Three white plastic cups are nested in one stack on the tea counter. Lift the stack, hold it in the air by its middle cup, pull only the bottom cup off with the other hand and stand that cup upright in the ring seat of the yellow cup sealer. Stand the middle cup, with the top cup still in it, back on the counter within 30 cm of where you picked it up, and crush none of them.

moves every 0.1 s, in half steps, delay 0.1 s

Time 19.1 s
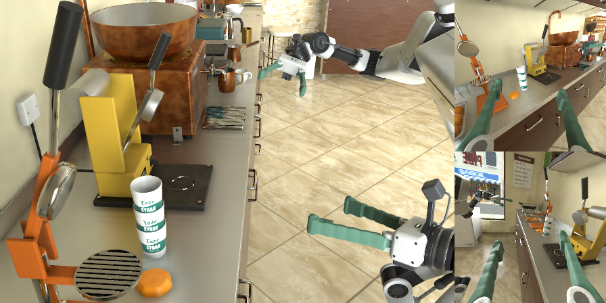C530 R541623567468507406409472529124e641638650 L543619402423513563564528572124e654662344

hold
R495502493 L493504505
R485504481500504498500 L480510509500500498500
R468510460501508494500 L459518518503498496500
R451516440499510492500 L439530529503496492500
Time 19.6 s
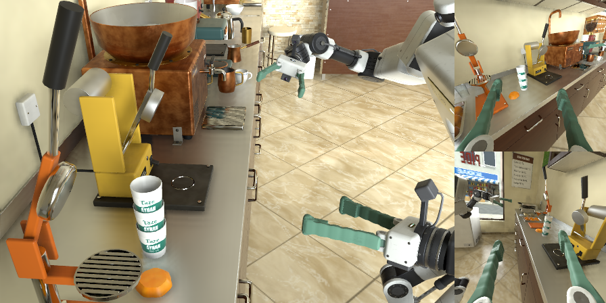C530 R539624564466508406409472531124e639639650 L540621404423513563564527572124e652661344

R439520425499512492500 L423538538504496490500
R432522418502514490500 L416540541506496491500
R432524416502516490500 L414542543506496491500
R434524417500516490500 L416542543504496490500e421510514
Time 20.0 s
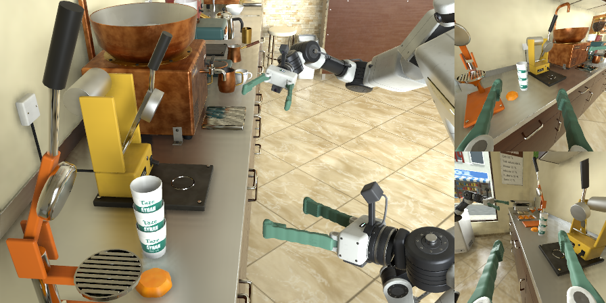C530 R525628548459510409410479538124e626647642 L524629412423516562564520574124e640660342

R434522417500516490500 L416542543503496492500e421516524
R432522418502516488500 L414542543505496493500e422516530
R432524416502516490500 L412542543506496491500e421518536
R432524416502516490500 L414540543506496491500e422520544
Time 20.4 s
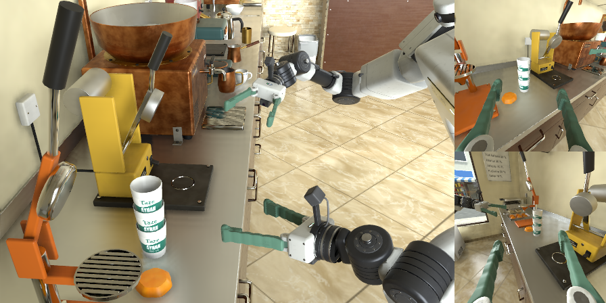C530 R511633530450514414413485548124e611653630 L505638422423520561563513576124e623663346

R434524417502516490500 L414540543506494491500e425520551
R434522419502516490500 L414542543504494490500e428518555
R441520428500514490500 L416542543504496490500e430516560
R452516444499512492500 L416540543506496491500
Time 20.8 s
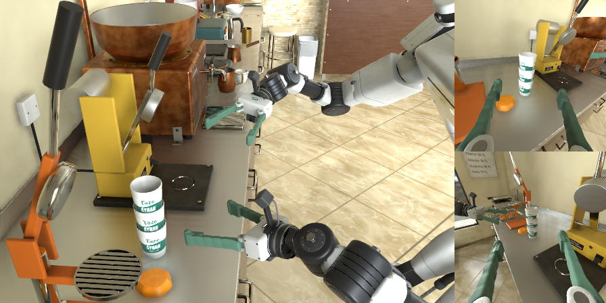C530 R496638511443518420418491556124e596657614 L486647431423523559562506578124e607666357

R469512463501510494500 L427536539503496492500
R485506481 L442526531503496494500
R495502493 L464516521503498496500
L480508509500498498500
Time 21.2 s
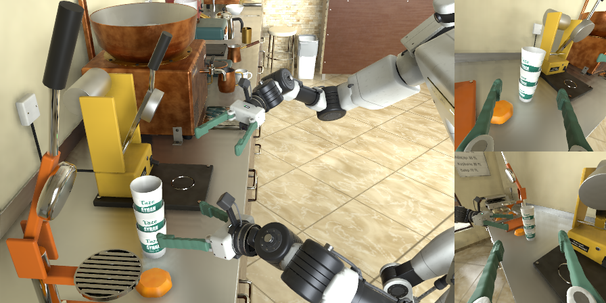C530 R490640504440521423421494560124e590657606 L472654439423525558560500580124e595668368

R500500500
hold
L500500500
hold
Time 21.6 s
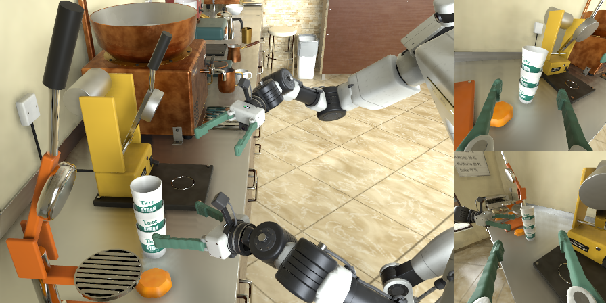C530 R490640504440521423421494561124e590657605 L470655439423526558560500580124e593668370

L500500500500500500480
L495500503
L486502510
L474506520
L461508530
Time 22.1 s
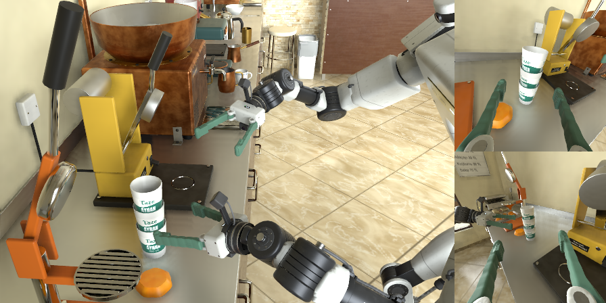C530 R490640504440521423421494561124e590658605 L469655440423526558560500580104e591668371

L454508535
L452508537e462496545
L453510539
L454508537
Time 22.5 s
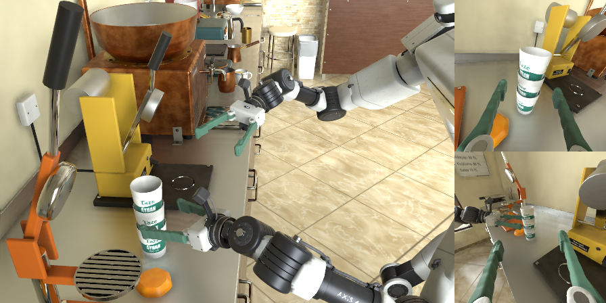C530 R490640504440521423421494561124e590657605 L459657448423526558560500580104e584667379

L461508530
L473506520
L486502512
hold
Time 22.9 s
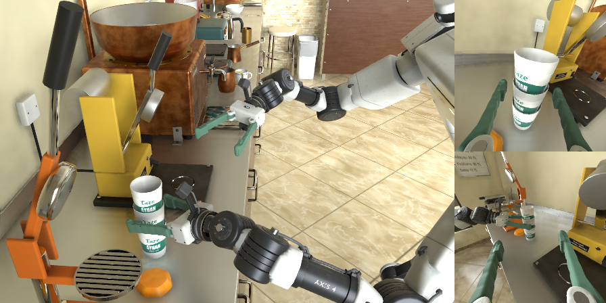C530 R490640504440521423421494561124e590657605 L451658454423526558560500580104e578665385

L498500500
L500502498500500500460
L500500500
hold
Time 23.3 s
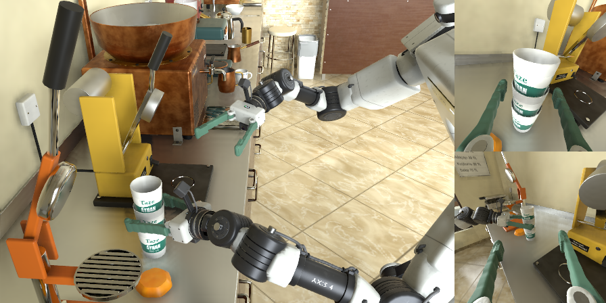C530 R490640504440521423421494561124e590657605 L450658455423526558560500580104e577664386

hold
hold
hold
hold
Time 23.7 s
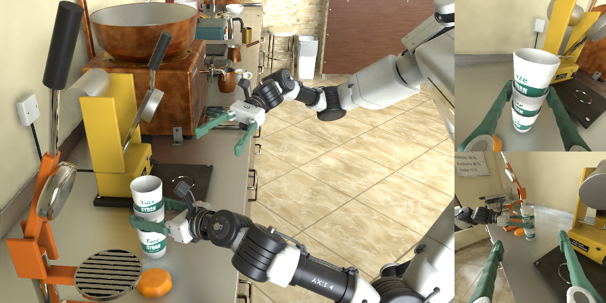C530 R490640504440521423421494561124e590657605 L450658455423526558560500580067e577664386

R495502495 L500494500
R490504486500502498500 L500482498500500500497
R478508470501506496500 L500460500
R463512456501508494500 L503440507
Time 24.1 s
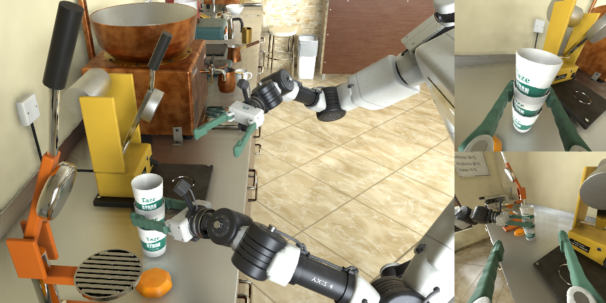C530 R489641503439521423421494561124e589657604 L450657455423526558560500580066e577664386

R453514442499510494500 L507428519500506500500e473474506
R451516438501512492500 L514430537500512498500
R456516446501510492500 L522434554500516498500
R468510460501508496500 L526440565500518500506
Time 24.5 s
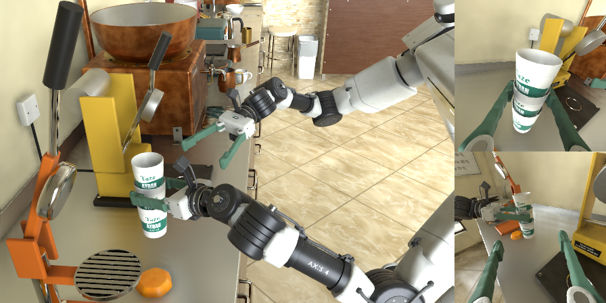C530 R480644491436524427425498566124e582657592 L452643459425526561563500578068e571658387

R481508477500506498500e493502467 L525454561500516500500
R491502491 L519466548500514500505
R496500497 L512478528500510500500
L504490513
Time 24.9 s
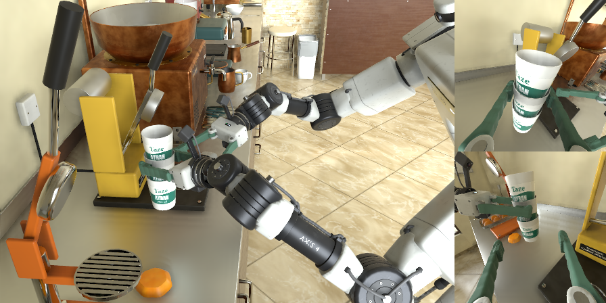C530 R475645485434526430427500569124e579656585 L457632471433526569571500570068e565652390

hold
hold
R500500500500500500474
R493502493
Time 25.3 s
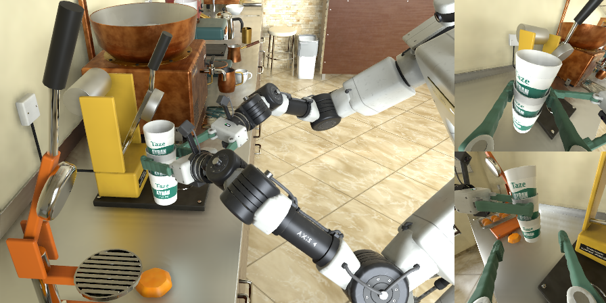C530 R475645485433526430428500569124e579656585 L458631473434526570573500568066e565651391

R484504483
R474508472
R464508462
R459510455
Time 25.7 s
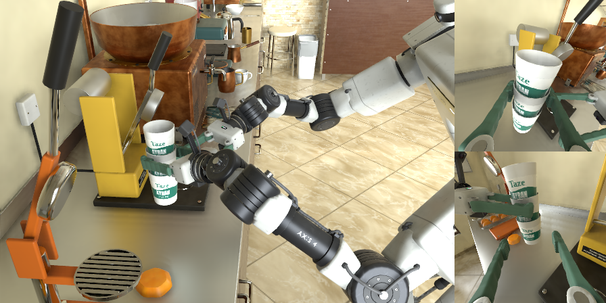C530 R472646482433526430427500569098e578654581 L458631473434526570573500569066e565651391

R459512455
R461510455
R462508459
R471508467
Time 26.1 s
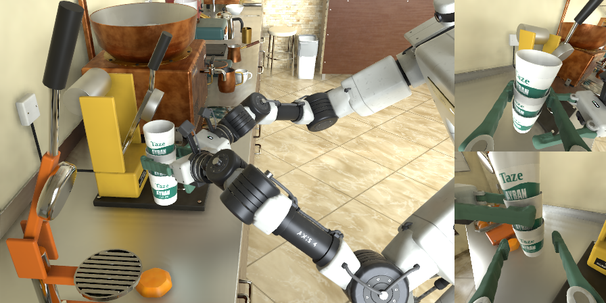C530 R462649472434526430427500569098e572649571 L458631473434526570573500569066e565651391

R479504478
hold
R498500500
hold
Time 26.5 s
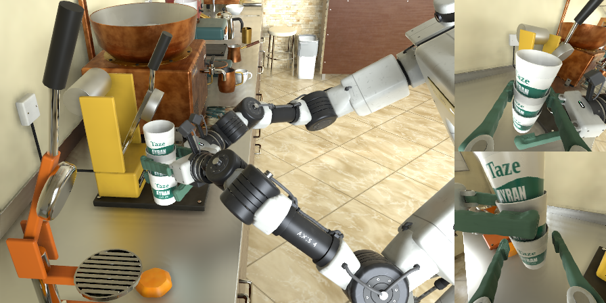C530 R458650467433526430427500569098e570645565 L458631473434526570573500569066e565651391

R500500500500500500461
hold
hold
hold
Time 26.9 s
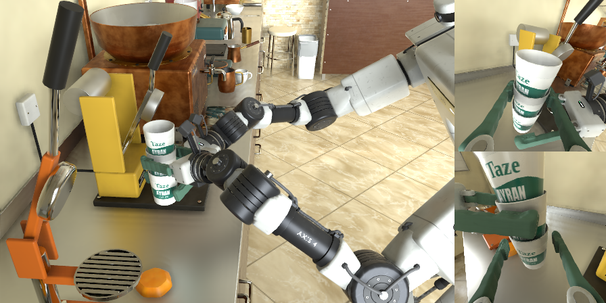C530 R458650467433526430428500569095e570645565 L458631473434526570573500569066e565651391

hold
hold
R500500498
hold
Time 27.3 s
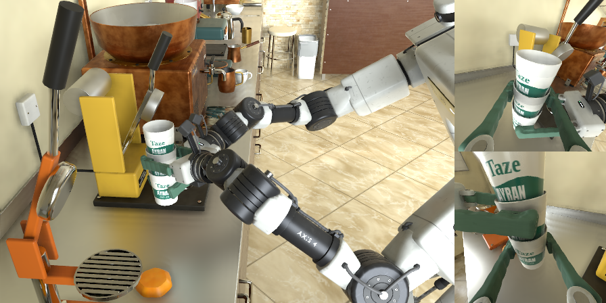C530 R458650467433526430428500569063e570645565 L458631473434526570573500568066e565651391

R500500498500500500495
R500506500
R500512500
R500518500
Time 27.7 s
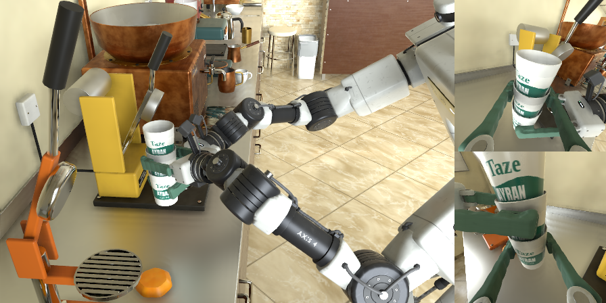C530 R458650467433526430428500569062e570646565 L458631473434526570573500569066e565651391

R500522500
R500536500
R500550500
R502566500
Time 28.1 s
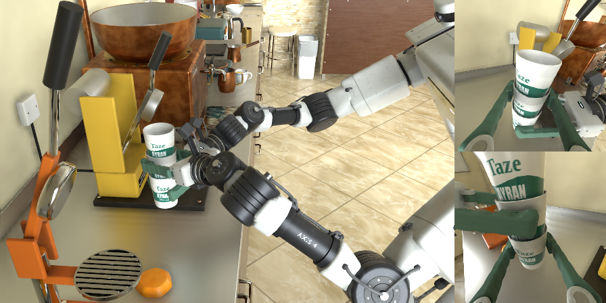C530 R457652467433524430427500569063e571647565 L458633473434527570573500569066e565652391

R500562500
R498528500
R500510500
R500502500
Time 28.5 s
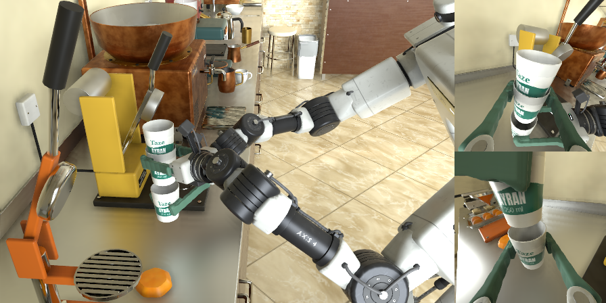C530 R458663467434526430427500569060e572650563 L458631473434526570573500568066e565651391

hold
hold
R501500516500502500500e507514507
R503500535500506500500
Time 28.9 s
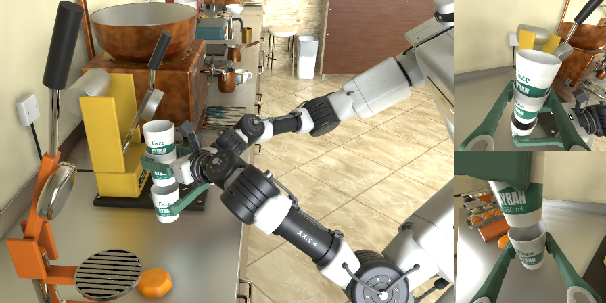C530 R458663467433526430428500569060e572650563 L458631473434526570573500568066e565651391

R504502563500510500500
R505498586500512500500
R508502603502514500500
R507500606502516502500
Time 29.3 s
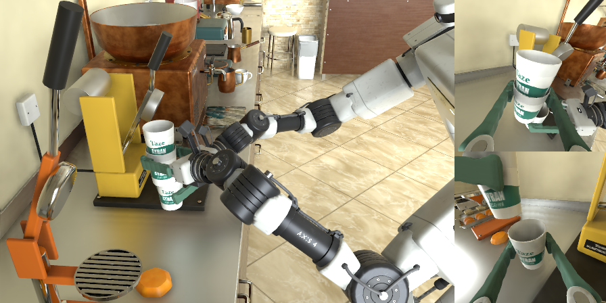C530 R459663482428526436433500575060e576655572 L458631473434526570573500568066e564651391

R507502608500516502500e538528565
R507504606500514500500e539526561
R506506604500514500500
R505510594500514502500 L500502500
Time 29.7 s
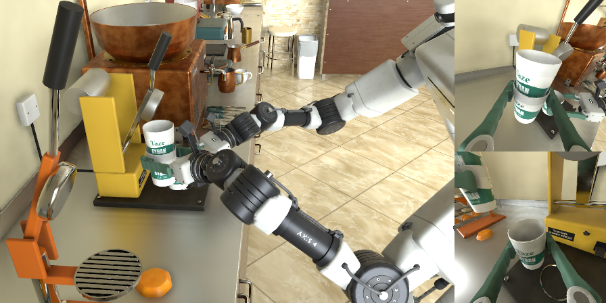C530 R461664506421526445443499582060e584661587 L458631473434526570573500568066e564651391

R504524565500510502500 L500514500
R503538533500506500500 L500532500502500500500
R500534510 L500562498504500503500e529542507
R500524502502500500540 L500586498506500503500
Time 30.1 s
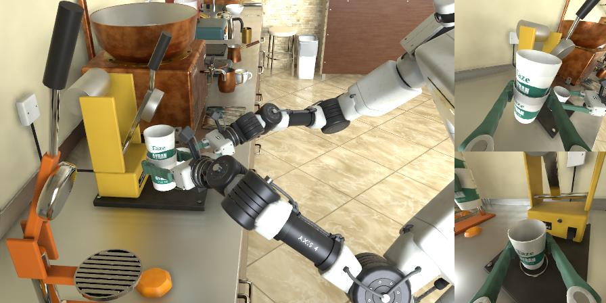C530 R462669518417526450448499585060e590664595 L458636473434525571573500568066e566653390

R500512498500500500540 L500600502506500503500
R500504500500500500540 L500600502506500503500
R500500500500500500540 L500590500
R500498500500500500540 L500578498502498500500e527532510
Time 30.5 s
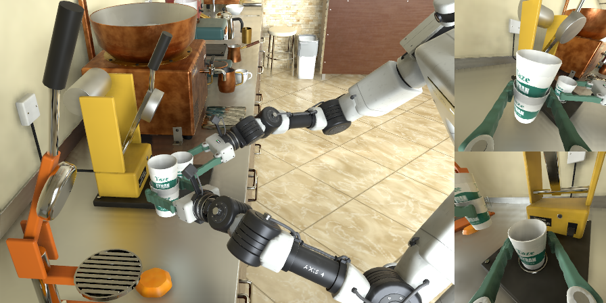C530 R462672518417526450448498585085e591665595 L458657473434522572573498568066e574664392

R500498500500500500532 L500564500
L502550502
R509498508 L500536500
R522496514 L500522500500500500540
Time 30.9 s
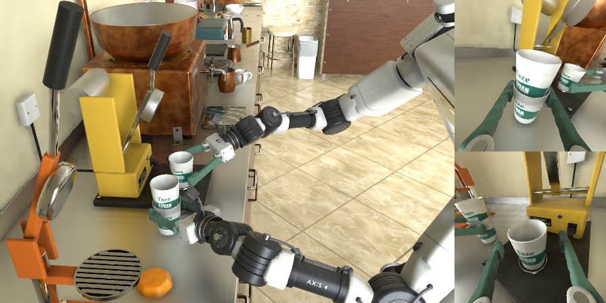C530 R462671518417526450448498585124e591665595 L458670473433521571573498569066e579669393

R541492525 L500510500500500500540
R557486533 L502504500500500500540
R564478541 L502500500500500500540
R566470541 L500500500500500500534
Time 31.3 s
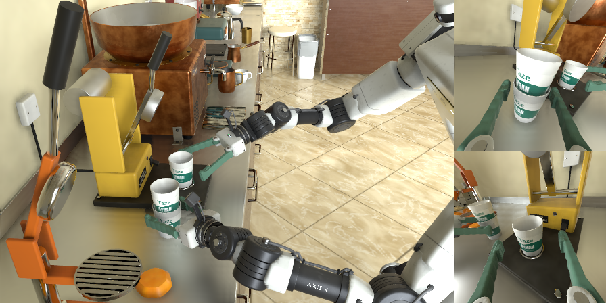C530 R472669524417526450448498586124e597667602 L458672473433521572573498568097e579670393

R563462538e542500551
R557458533 L500500498
R543468525 L508496491
R526480516 L517494482
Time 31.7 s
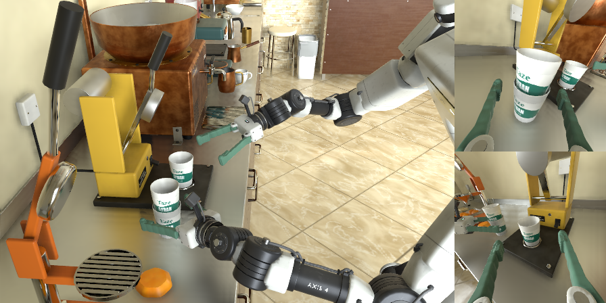C530 R485661532417526451448498586124e607667613 L458672473433521572573498568124e579670393

R511492506 L532494467
R502496500 L544488452
L554478444e542510452
L556466442e542506450
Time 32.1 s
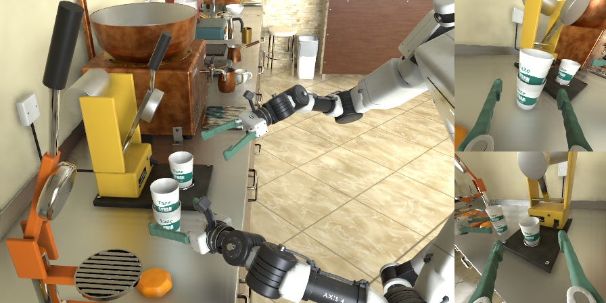C530 R487659534417526450448498585124e609666616 L466670464433521571573498569124e585672386

L551460445e535498449
L546460453e528494452
L532468465e518492464
R500500502 L520480479e509494479
